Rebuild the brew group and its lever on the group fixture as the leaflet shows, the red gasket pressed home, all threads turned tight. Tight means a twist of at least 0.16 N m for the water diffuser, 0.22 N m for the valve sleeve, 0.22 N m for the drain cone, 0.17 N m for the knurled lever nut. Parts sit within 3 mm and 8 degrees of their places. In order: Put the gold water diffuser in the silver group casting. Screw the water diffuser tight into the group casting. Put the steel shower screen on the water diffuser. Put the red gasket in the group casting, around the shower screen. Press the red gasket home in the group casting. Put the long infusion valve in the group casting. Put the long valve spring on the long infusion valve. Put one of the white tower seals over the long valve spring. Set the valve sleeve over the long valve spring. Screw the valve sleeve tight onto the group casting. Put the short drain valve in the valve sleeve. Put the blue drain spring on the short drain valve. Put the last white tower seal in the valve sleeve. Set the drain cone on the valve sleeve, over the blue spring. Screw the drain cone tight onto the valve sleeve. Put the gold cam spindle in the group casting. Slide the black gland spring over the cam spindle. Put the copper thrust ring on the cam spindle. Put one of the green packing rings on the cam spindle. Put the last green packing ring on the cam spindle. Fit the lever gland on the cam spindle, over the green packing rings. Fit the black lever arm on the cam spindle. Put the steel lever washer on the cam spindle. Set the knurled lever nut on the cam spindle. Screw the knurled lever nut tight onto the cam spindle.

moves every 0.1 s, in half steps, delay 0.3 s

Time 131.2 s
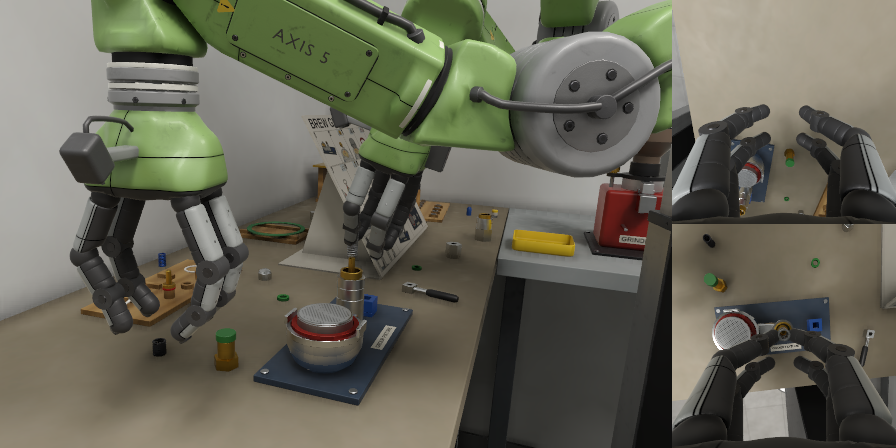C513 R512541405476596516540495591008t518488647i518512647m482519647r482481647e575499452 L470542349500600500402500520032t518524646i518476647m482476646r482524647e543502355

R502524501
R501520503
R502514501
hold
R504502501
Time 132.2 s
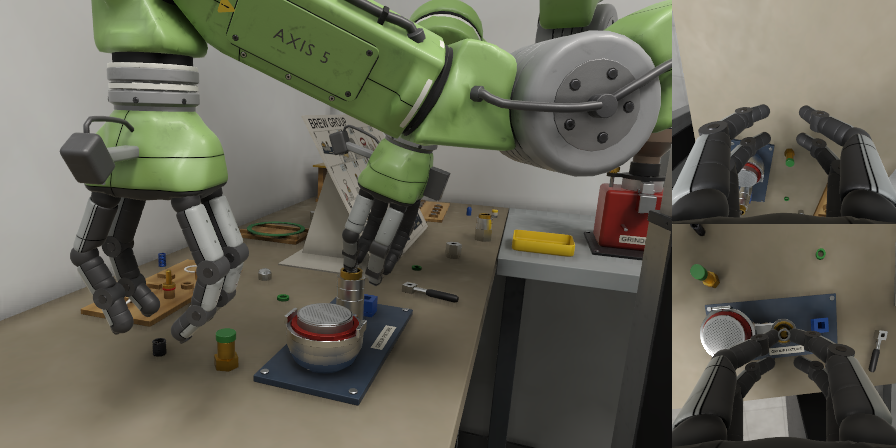C513 R512548405476596516540495591008t518488647i518512647m482519647r482481647e576503453 L470542349500600500402500520032t518524646i518476647m482476646r482524647e543501355

hold
R501500503
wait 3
Rt500487500i500511500
Rt500480498i500516499
Rt500476497
Rt500496500i500505500
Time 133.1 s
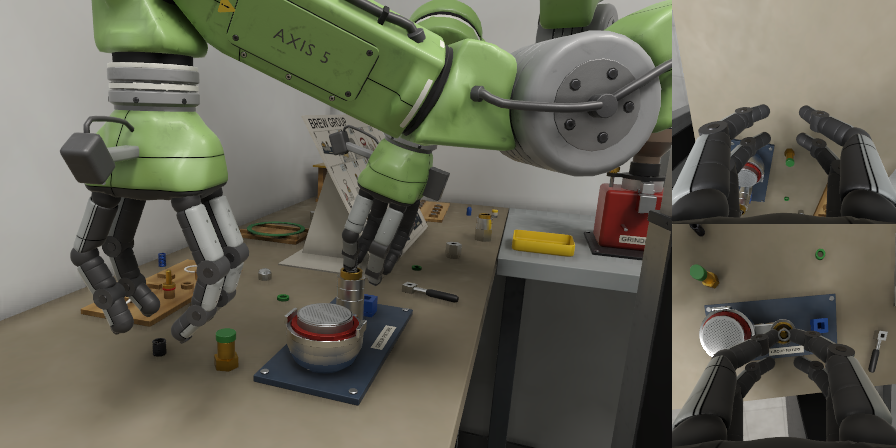C513 R512548405476596516540495591008t518488647i518512647m482519647r482481647e576503453 L470542349500600500402500520032t518524646i518476647m482476646r482524647e543501355

R502498501t500508501i500497500
Rt500513502i500494500
Ri500495500
hold
hold
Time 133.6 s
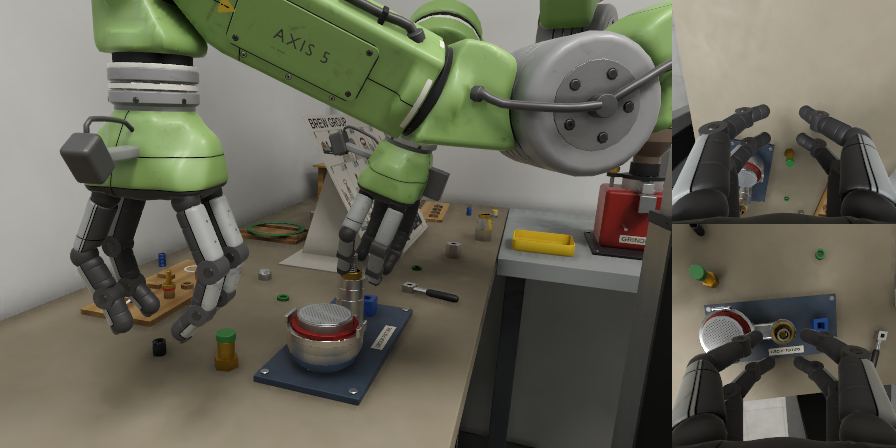C513 R512548405476596516540495591036t518472646i518525647m482519647r482481647e576503453 L470542349500600500402500520032t518524646i518476647m482476646r482524647e543501355

hold
R502486501
R502472501
R502464501
R502466501
R502476501
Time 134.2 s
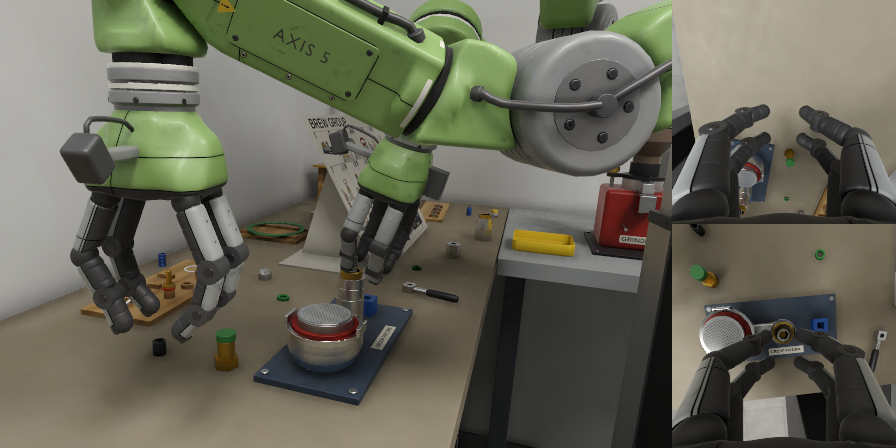C513 R512548405476596516540495591024t518480647i518520647m482519647r482481647e576502453 L470542349500600500402500520032t518524646i518476647m482476646r482524647e543502355

hold
hold
hold
Rt500495500i500505500m500506500r500494500
Rt500489500i500511500m500512500r500488500
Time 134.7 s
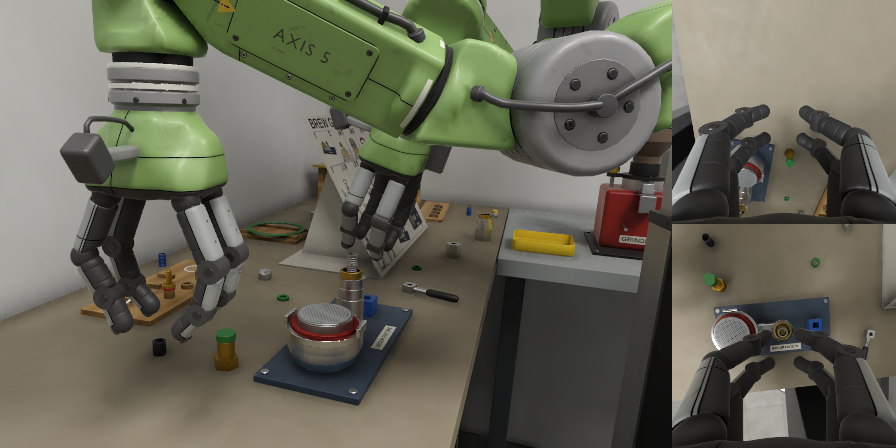C513 R512541405476596516540495591024t518480647i518520647m482519647r482481647e575499452 L470542349500600500402500520032t518524646i518476647m482476646r482524647e543501355

Rt500485500i500516500m500516500r500484500
Rt500483500i500518500m500518500r500482500
Rt500483500i500518500m500518500r500482500
Rt500483500i500518500m500518500r500482500
Rt500485500i500518500m500518500r500482500
Rt500484500i500518500m500518500r500482500
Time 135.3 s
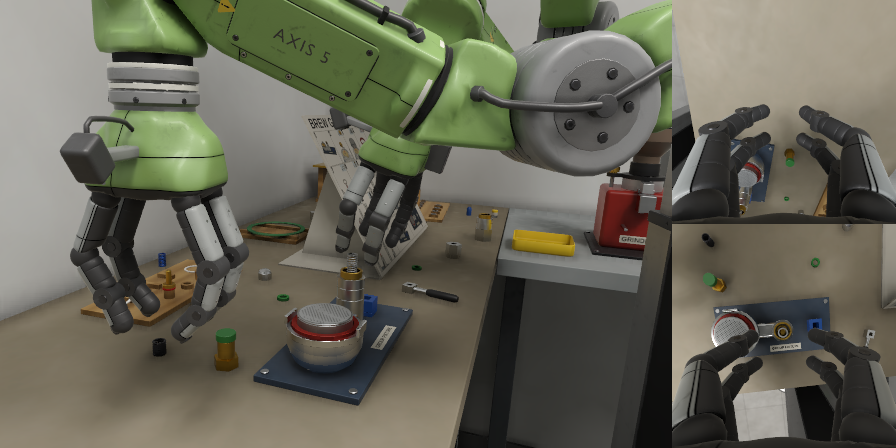C513 R512541405476596516540495591060t518461647i518538647m482538647r482462647e575499452 L470542349500600500402500520032t518524646i518476647m482476646r482524647e543501355

Rt500484500i500518499m500518499r500482499
Rt500485500i500515499m500515499r500485499
Ri500511499m500511499r500489499
hold
Rt500497500
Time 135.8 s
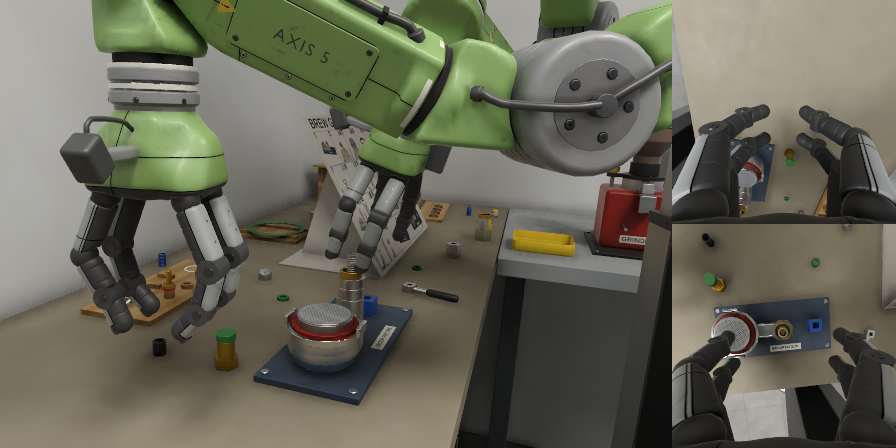C513 R512541405476596516540495591110t518437647i518563647m482563647r482437647e575499452 L470542349500600500402500520032t518524646i518476647m482476646r482524647e543501355

Rt500497499
Rt500499500
R496494505500502500500t500507500i500494501m500494501r500506501
R487484515500506500500t500512500i500488500m500488500r500512500
R475476526498514499500t500511500i500488500m500488500r500512500
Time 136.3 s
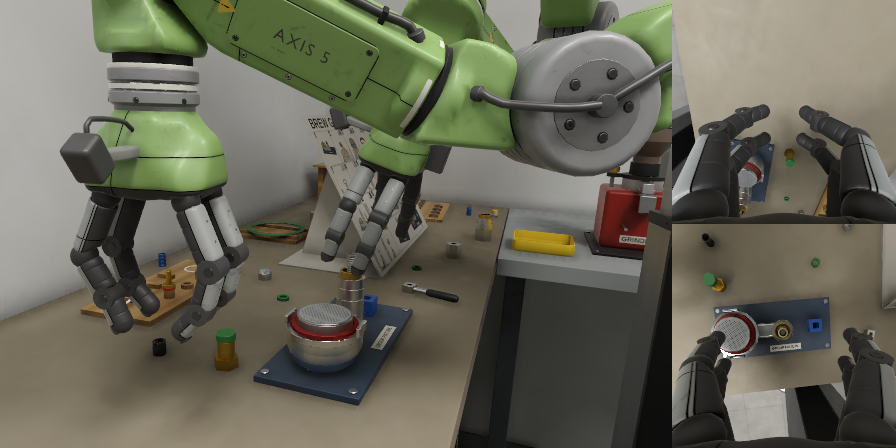C513 R512541405476596516540495591126t518426647i518574646m482574646r482426646e575499452 L470542349500600500402500520032t518524646i518476647m482476646r482524647e543501355

R463474539499526497500t500508500i500489500m500489500r500511500
R453476542499536497500t500506500i500488500m500489500r500512500
R452482539499538497500t500505500i500488500m500488500r500512500
R455486536498538499500t500505500i500489500m500489500r500511500
R458490533496540499500t500507500i500488500m500489500r500512500
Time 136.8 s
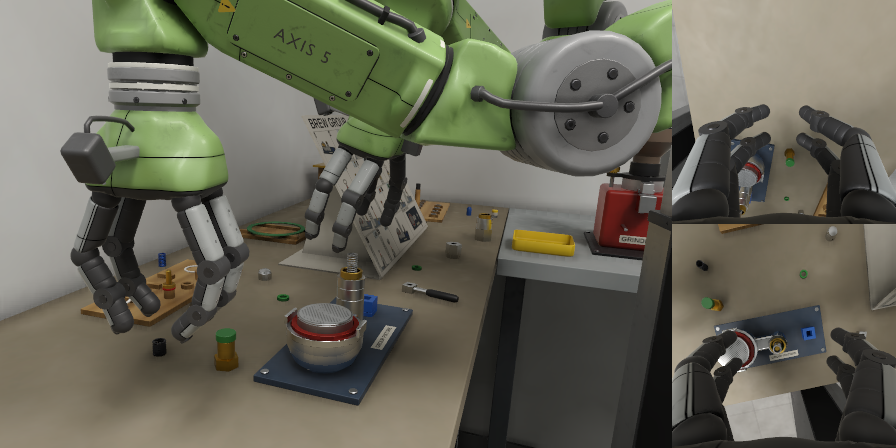C513 R506536411480596518552495585103t518440647i518559647m482559647r482441647e574497451 L470542349500600500402500520032t518524646i518476647m482476646r482524647e543502355

R461492532496540499500t500508500i500488500m500488500r500512500
R461494530498540499500t500508500i500488500m500488500r500512500
R462496528498538499500t500509500i500488500m500488500r500512500
R463498526496538499500t500509500i500488500m500488500r500512500
R465498525496538499500t500509500i500495500m500495500r500505500
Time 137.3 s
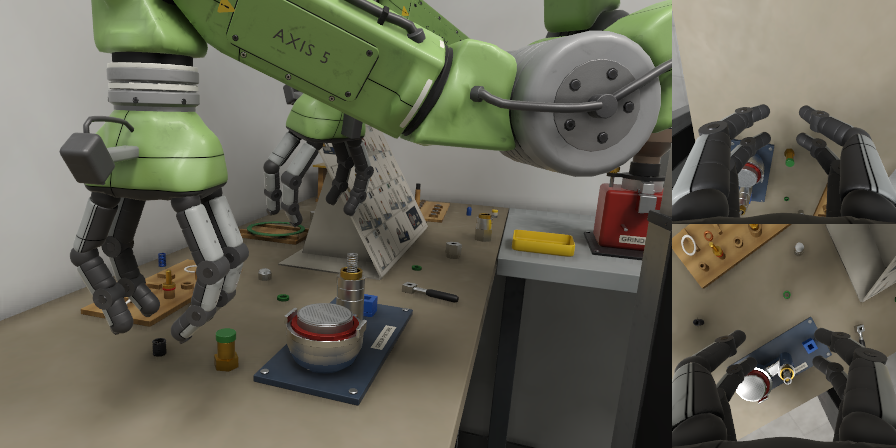C513 R494534420489597521578496562073t518451647i518540647m482541647r482460647e565494447 L470542349500600500402500520032t518524646i518476647m482476646r482524647e543502355

R466498523497540501500t500511500i500495500m500495500r500505500
R468498523497540501500t500512500m500496500
R468500523496538501500t500504499i500492499m500492499r500508499
R468500523496538501500t500519494i500471489m500470489r500529489e465482499
R468500523497540501500t500502499i500498499m500498499r500502499e466480502
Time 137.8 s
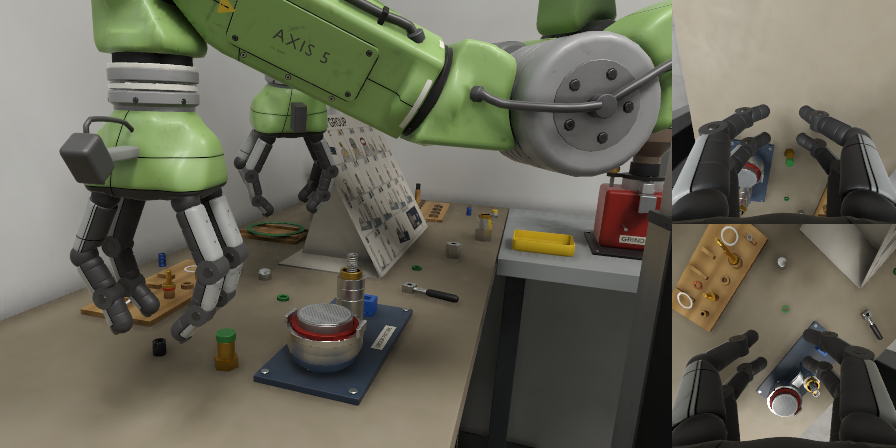C513 R485534426497598521595496531046t518466647i518528647m482529647r482472647e555493444 L470542349500600500402500520032t518524646i518476647m482476646r482524647e543502355

R468500521497540501500t500500501i500508502m500508502r500492502e466482502
R470504522496538501500e467488504
R468502521495538503500e469488505
R470502522497538503500
R470502522497538503500
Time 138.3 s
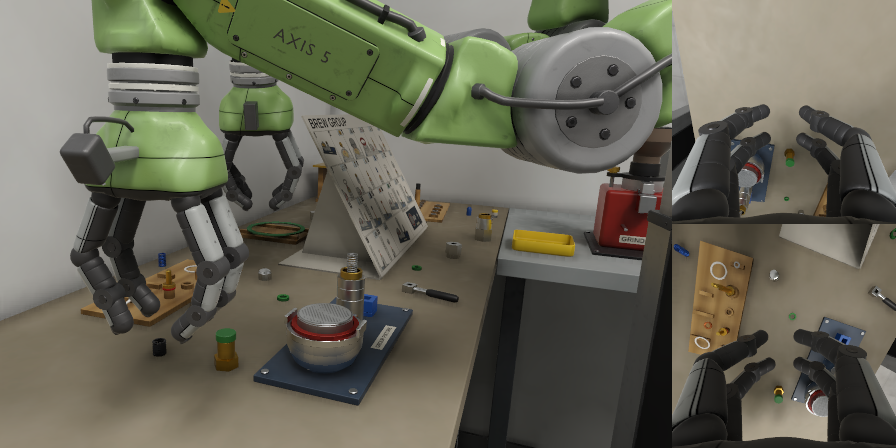C513 R476534432504598518600496496031t518474646i518521646m482522646r482478646e546489444 L470542349500600500402500520032t518524646i518476647m482476646r482524647e543501355

R470502522497540503500
R469504524497540503500
R470504522497538503500
R470504522497538503500
R470502522497540503500
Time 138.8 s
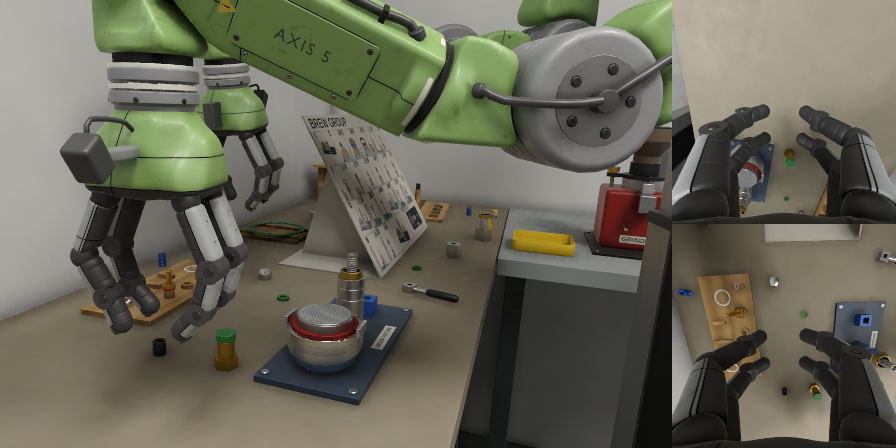C513 R467535437508599512592497462036t518474646i518525646m482526646r482474646e537488446 L470542349500600500402500520032t518524646i518476647m482476646r482524647e544501355

R472502523497540503500
R471504525498538506500
R471506525498538506500
R471504526499538504500
R471504526499538504500
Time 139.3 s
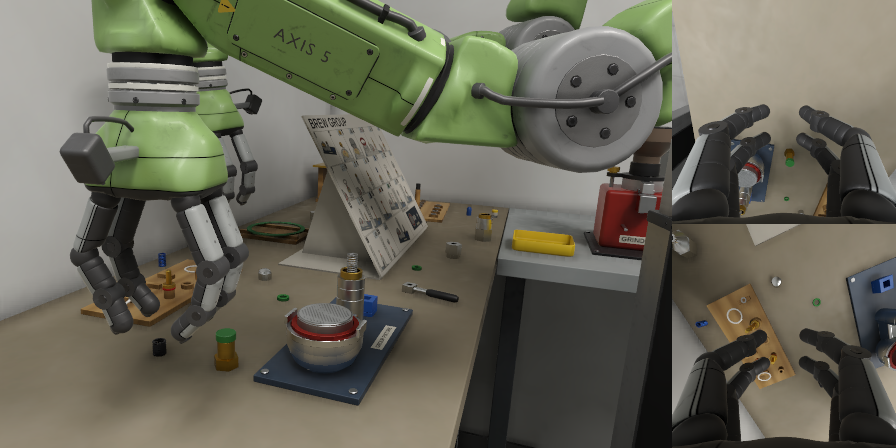C513 R459537442509599507574497433036t518474646i518525646m482526646r482474646e529489448 L470542349500600500402500520032t518524646i518476647m482476646r482524647e544501355

R473506527499540504500
R475508528498540506500
R473508531498538506500
R473508531499538504500
R473510533501540504500
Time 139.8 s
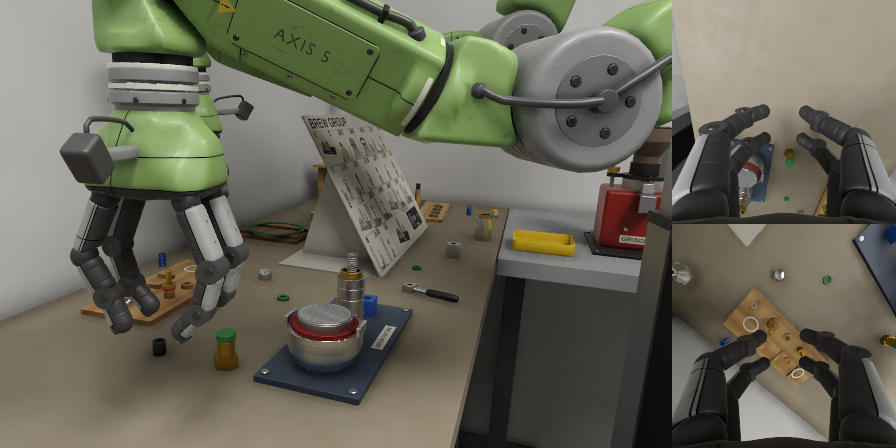C513 R451539449508600502546498411036t518474646i518526646m482526646r482474646e523491452 L470542349500600500402500520032t518524646i518476647m482476646r482524647e544501355

R476514537501540504500
R478518537500538506500
R480524538500538506500
R485534535501540504500
R488544532501540504500
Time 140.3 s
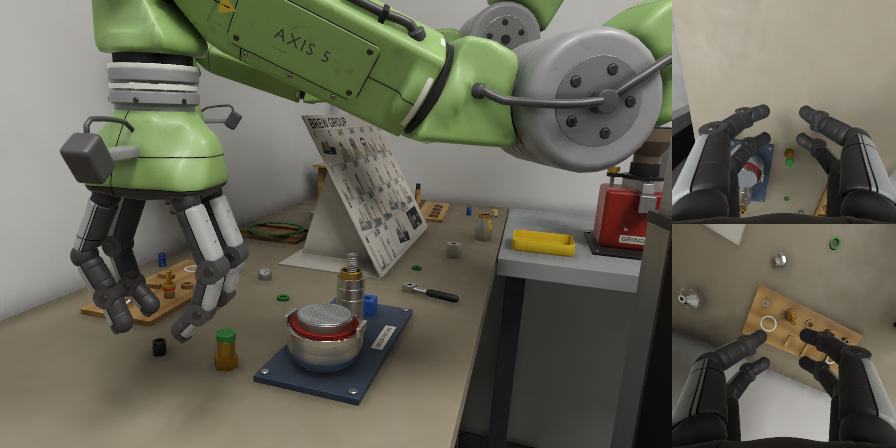C513 R444542457505600500513499401036t518474646i518526646m482526646r482474646e517492456 L470542349500600500402500520032t518524646i518476647m482476646r482524647e544501355

R492554525501538504500
R497560516503534505500
R500554506503524503500
R502540501501514503500
R502518501
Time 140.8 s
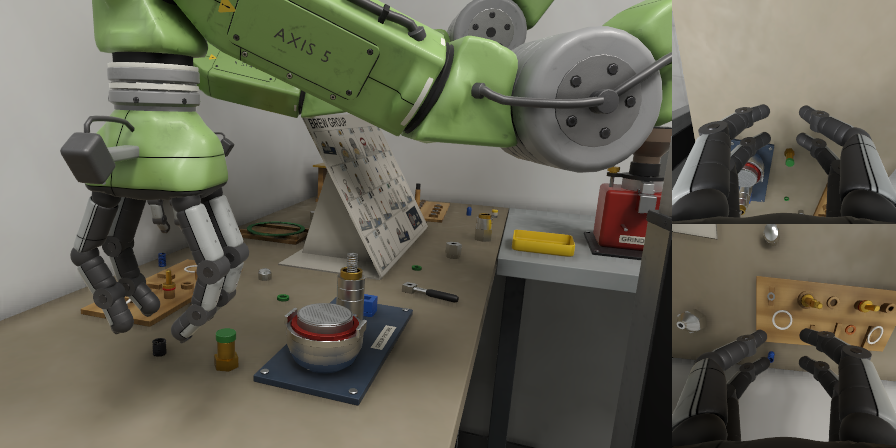C513 R439553465502600499478500402036t518474646i518526646m482526646r482474646e515495460 L470542349500600500402500520032t518524646i518476647m482476646r482524647e544501355

hold
hold
hold
hold
R503512499
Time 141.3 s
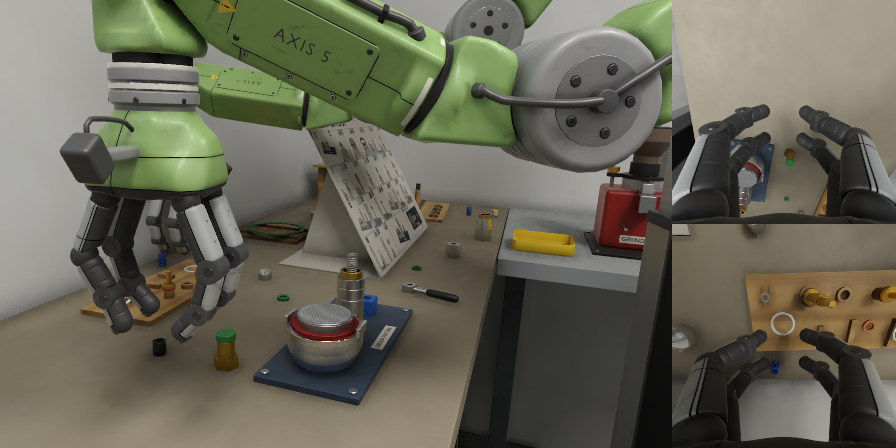C513 R439560466500600500470500405036t518474646i518526646m482526646r482474646e516497460 L470542349500600500402500520032t518524646i518476647m482476646r482524647e544501355

R503524499
R504532499
R502530501
R502526501
R502520501
hold
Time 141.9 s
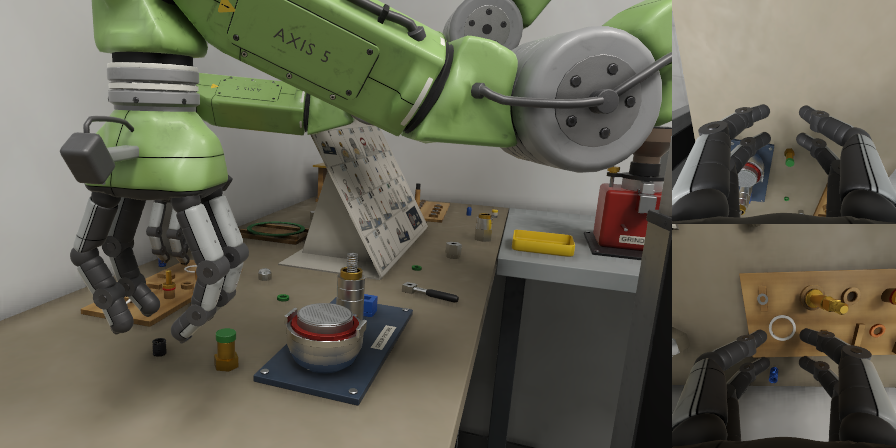C513 R439566466501600500470500405036t518474646i518526646m482526646r482474646e516498460 L470542349500600500402500520032t518524646i518476647m482476646r482524647e544501355

hold
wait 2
R504502499
R504500499
Ri500501500r500499500
R504504499i500501501m500501501
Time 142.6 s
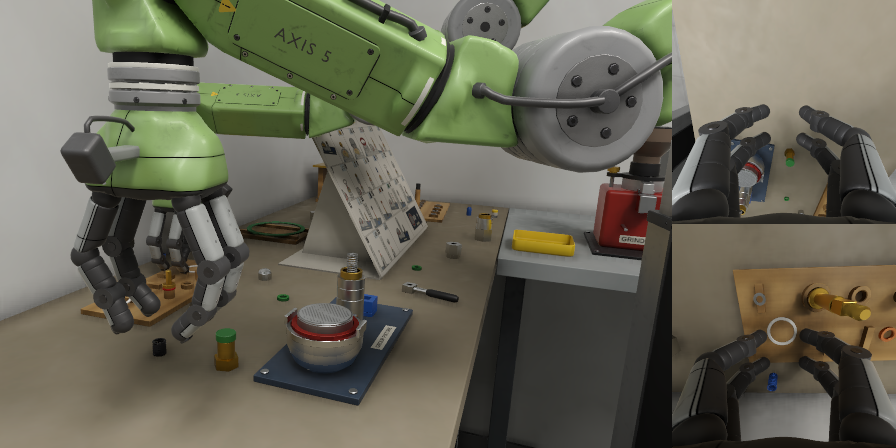C513 R439569466500600500470500405035t518474646i518525646m482525646r482474646e516498460 L470542349500600500402500520032t518524646i518476647m482476646r482524647e544501355

Ri500502501
Rm500502501r500499501
hold
hold
R504502499
R504500499r500500499
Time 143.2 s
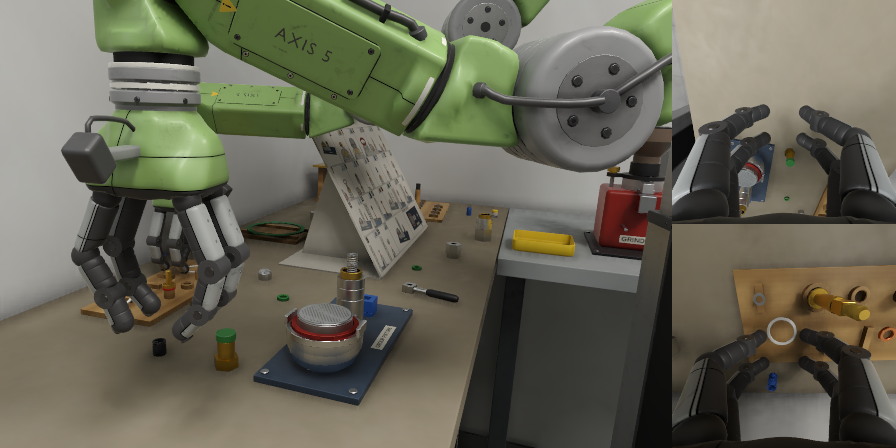C513 R439569466500600500470500405035t518474646i518525646m482525647r482474647e516498460 L470542349500600500402500520032t518524646i518476647m482476646r482524647e544501355

R504502499r500500499
R504504499i500502500m500502500r500500499
Rr500500501
Rm500503500
Ri500503501m500503501
hold
R504502499
R502490501
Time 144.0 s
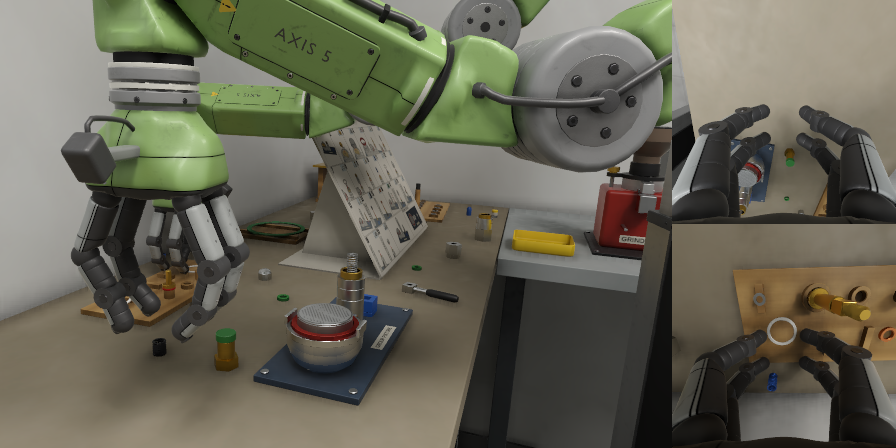C513 R439569466500600500470500405036t518474646i518526646m482527646r482474647e516498460 L470542349500600500402500520032t518524646i518476647m482476646r482524647e544501355

R502478501
R500464500i500499500m500499500
R502458501
R503460499
R504468499
R504482499
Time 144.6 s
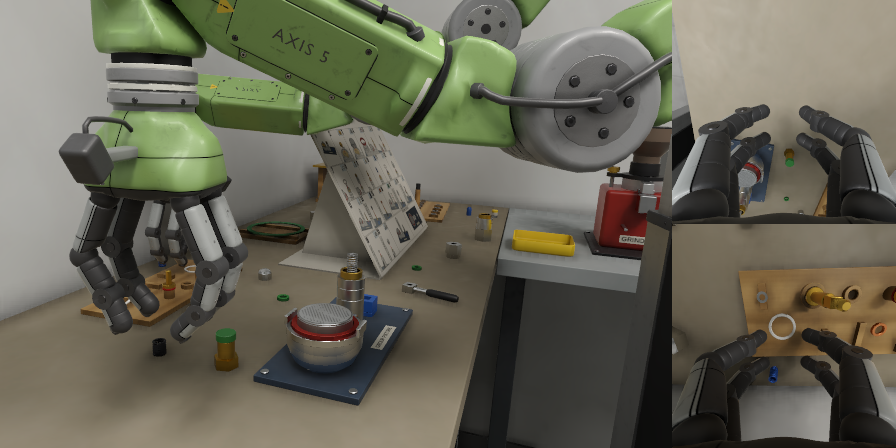C513 R439564466500600500470500405038t518474646i518528647m482528647r482474647e516498460 L470542349500600500402500520032t518524646i518476647m482476646r482524647e544501355

R502492501
hold
hold
R504508501
R504518501
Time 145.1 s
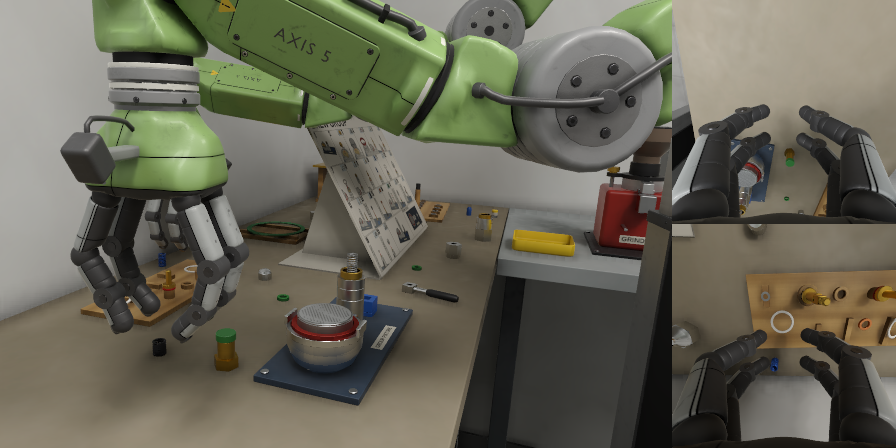C513 R439559466500600500470500405037t518474646i518527647m482527647r482474647e516497460 L470542349500600500402500520032t518524646i518476647m482476646r482524647e544501355

R504530499
R504536499
R504532499
R504522501
R504516501
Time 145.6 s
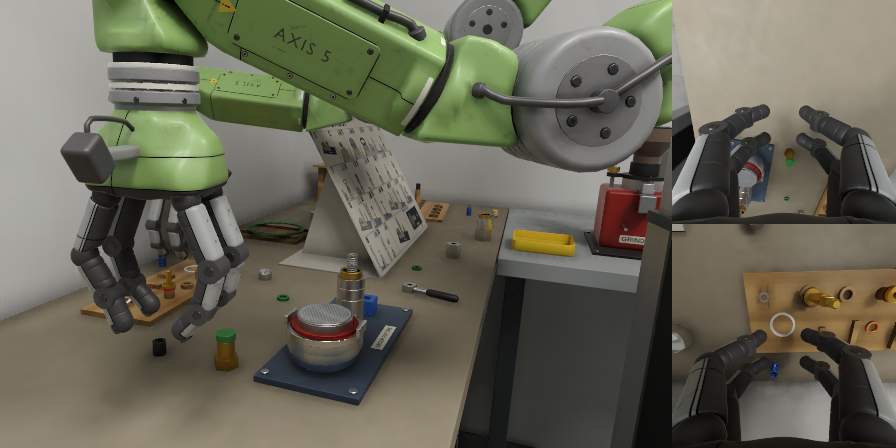C513 R439563466501600500470500405037t518474646i518527647m482527647r482474647e516497460 L470542349500600500402500520032t518524646i518476647m482476646r482524647e544501355

R504514501
R502508501
hold
hold
Rr500500499
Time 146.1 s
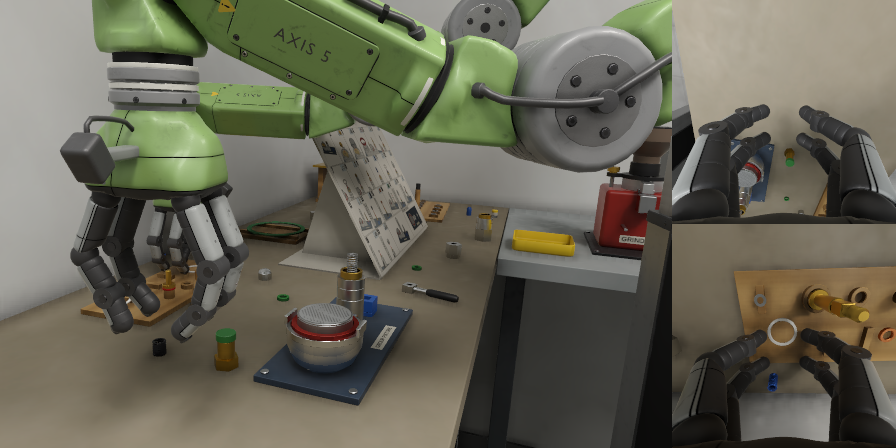C513 R439568466500600500470500405037t518474646i518527647m482526647r482474647e516498460 L470542349500600500402500520032t518524646i518476647m482476646r482524647e544501355

Ri500499499m500499499
Rt500502500i500496500m500496500r500503500
R504502501500500500500t500508500i500491500m500491500r500509500
R504500501t500501500i500499500m500498500r500501500
Rt500505499i500493498m500493498r500507498
Rt500506498i500491497m500491497r500509497
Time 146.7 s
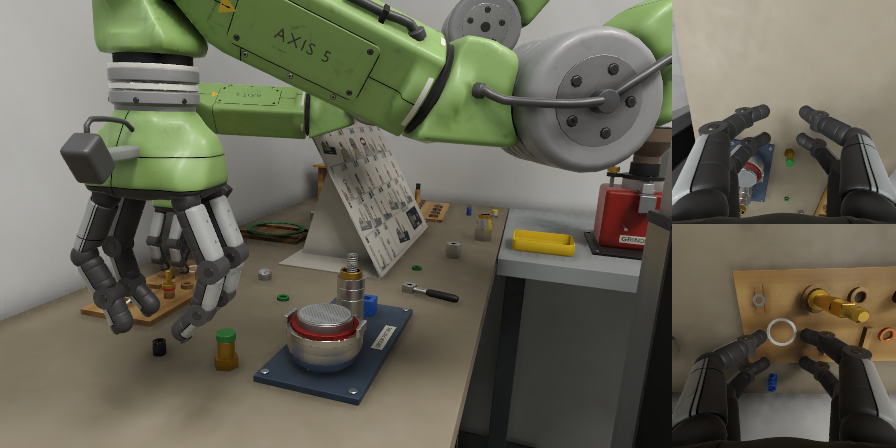C513 R439569466500600500470500405035t518474646i518526646m482525646r482474646e516498460 L470542349500600500402500520032t518524646i518476647m482476646r482524647e544501355

hold
R504498499m500495499r500505499
hold
hold
hold
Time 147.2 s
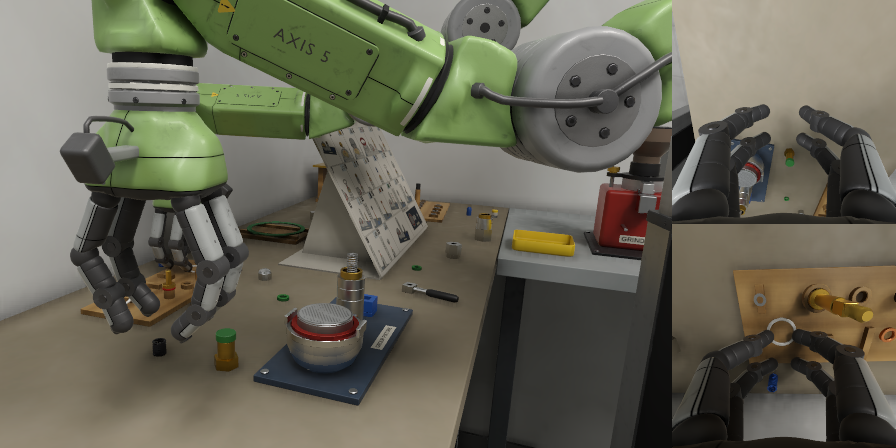C513 R439569466500600500470500405019t518482645i518517645m482514644r482486644e516498460 L470542349500600500402500520032t518524646i518476647m482476646r482524647e544501355

Ri500496499
R502494501
R502490501
R502484501
R502480501
R502478501
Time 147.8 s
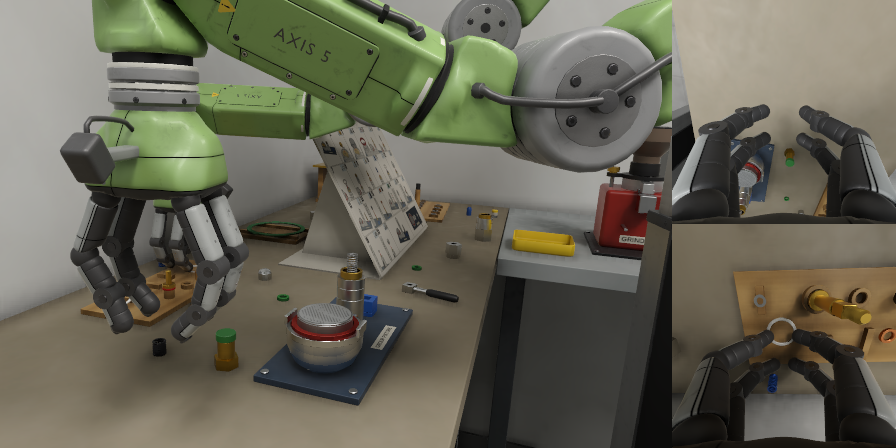C513 R439569466500600500470500405019t518482645i518517645m482512644r482487644e516498460 L470542349500600500402500520032t518524646i518476647m482476646r482524647e544501355

R504478499
R504484499
R502490501
hold
hold
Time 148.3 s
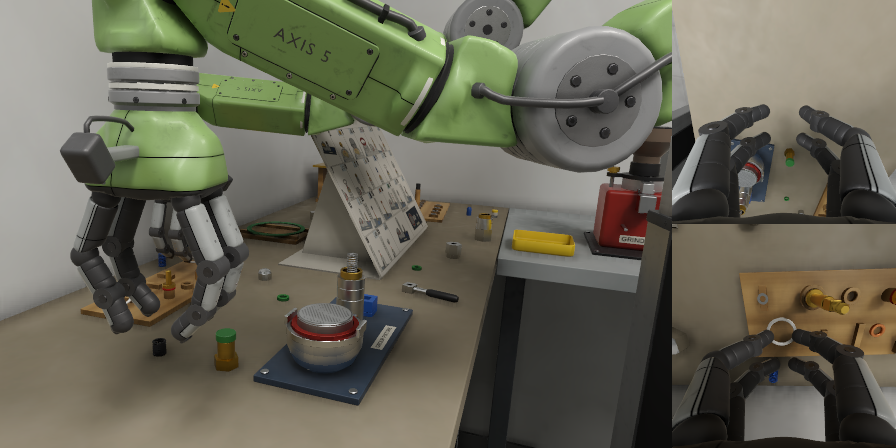C513 R439564466500600500470500405019t518482645i518517645m482512644r482487644e517498460 L470542349500600500402500520032t518524646i518476647m482476646r482524647e544501355

hold
R504480499
R506458500
R512432502
R524416503
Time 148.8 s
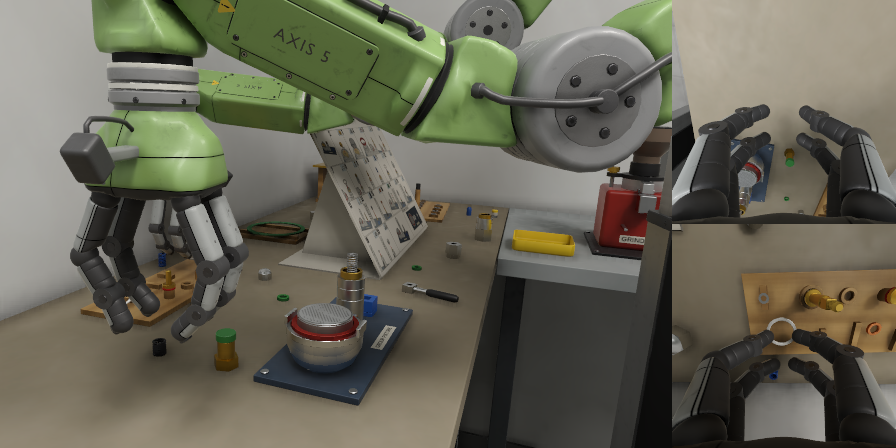C513 R439563466500600500470500405019t518482645i518517645m482512644r482487644e516498460 L470542349500600500402500520032t518524646i518476647m482476646r482524647e544501355

R546414493
R566426477
R579446454
R583462436
R582476427
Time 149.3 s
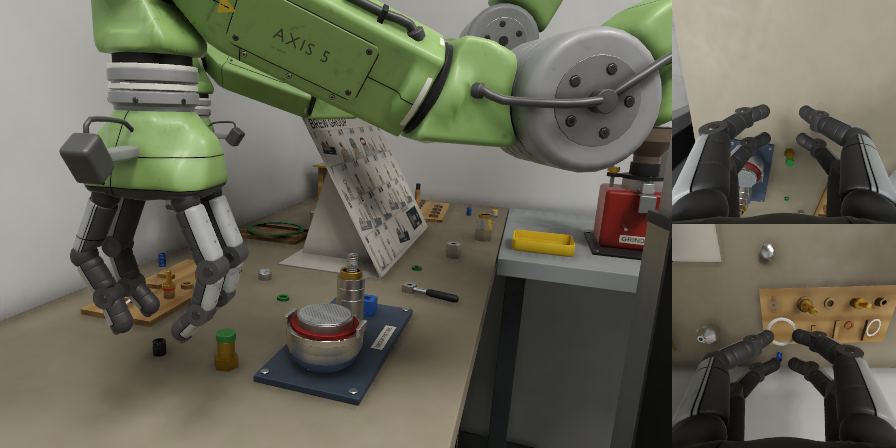C513 R446545465499600500470500405019t518482645i518517645m482512644r482487644e520498460 L470542349500600500402500520032t518524646i518476647m482476646r482524647e544501355

R579484422
R579490420
R579492420
R579494420
R578498419
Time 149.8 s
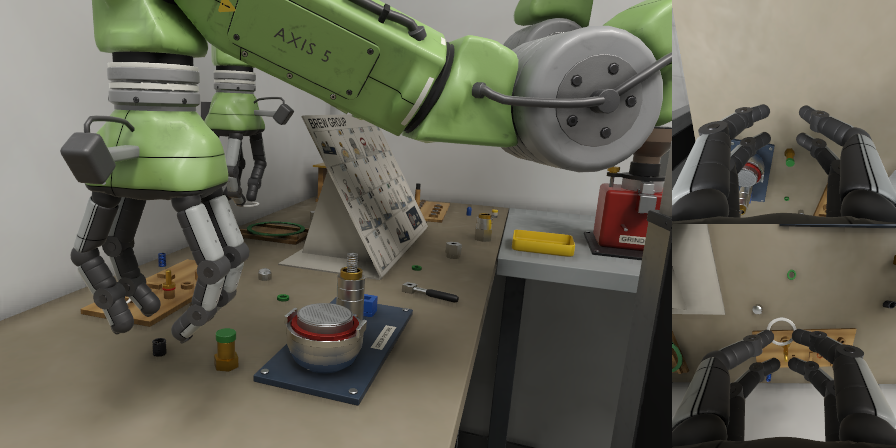C513 R466537448499600500470500405019t518482645i518517645m482512644r482487644e537502453 L470542349500600500402500520032t518524646i518476647m482476646r482524647e544501355

R578500419
R578502418
R578504419
R578510419
R569520427
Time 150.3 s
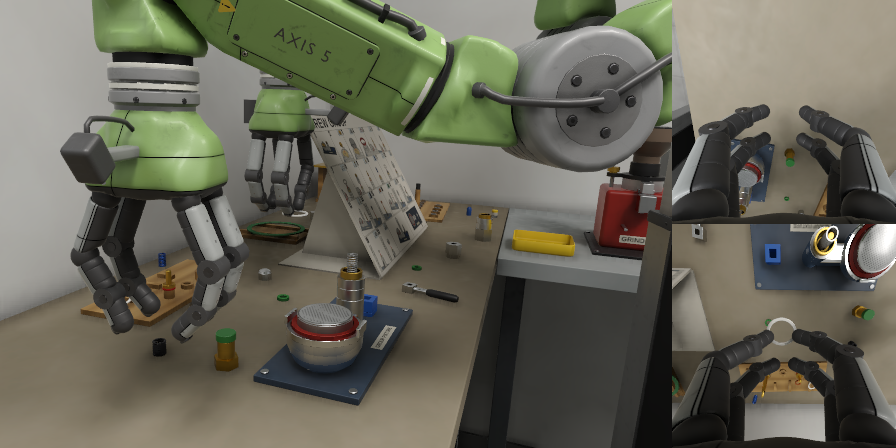C513 R485536427499600500470500405019t518482645i518517645m482512644r482487644e553502448 L470542349500600500402500520032t518524646i518476647m482476646r482524647e544501355

R556534440
R534542465
R514542488
R504526499
R501510503
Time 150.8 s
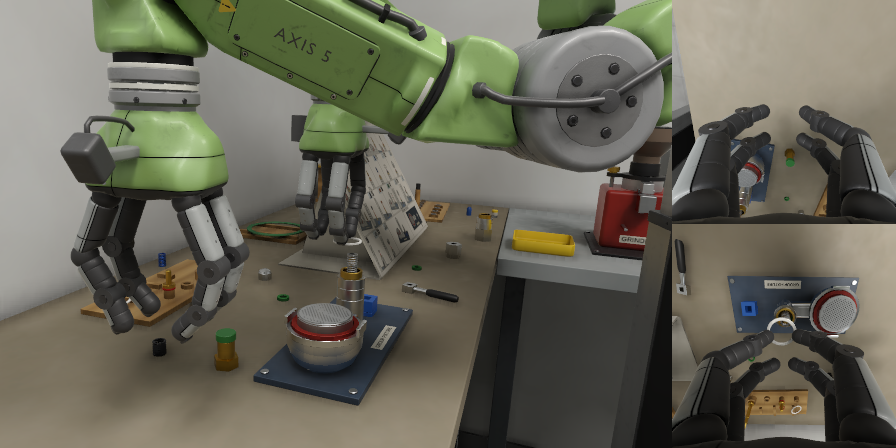C513 R501540410499600501470500405019t518482645i518517645m482512644r482487644e563505446 L470542349500600500402500520032t518524646i518476647m482476646r482524647e543501355

hold
hold
hold
hold
hold
